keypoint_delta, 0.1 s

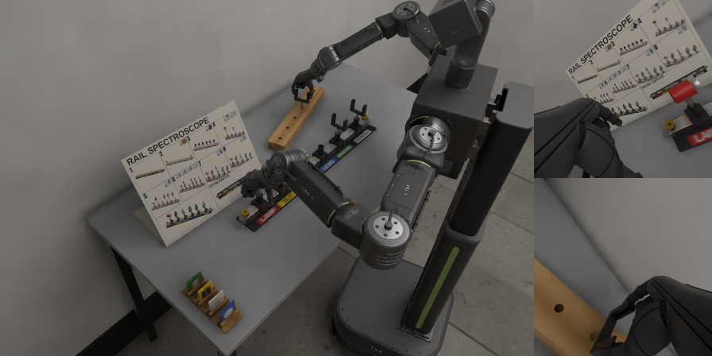R 133 1008 1478, 0 100 0, -90 0 43, 38, tips 12 4 105, 12 74 105, 6 36 57, -8 34 51, -17 33 46. L -34 904 832, -1 100 0, 89 0 -46, 51, tips 13 4 105, 13 -83 106, 5 -37 62, -8 -33 56, -18 -33 50. Base. Camera 1113, 0 71 71, 100 1 0

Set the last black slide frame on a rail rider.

R501472499486499507513499494t500515499i501485499m500500497r500500498l500500498 L500500500504500497496500501t500500500i500500500m500500500l500500500 B500500500
